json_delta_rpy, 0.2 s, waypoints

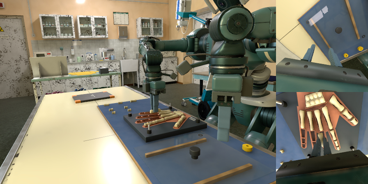R 458 -2 805, 0 0 -100, 0 100 0, 10. L 488 384 868, 0 0 -100, -72 -69 0, 46. Base. Camera 783 657 1034, -35 -91 -21, -93 37 -4

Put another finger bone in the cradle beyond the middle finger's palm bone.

{"right": {"position": {"x": 4.3, "y": 3.9, "z": -10.7}, "rotation": {"roll": 0.2, "pitch": -0.4, "yaw": 0.0}, "grip": 0.07}, "left": {"position": {"x": 0.0, "y": -0.1, "z": 0.5}}}
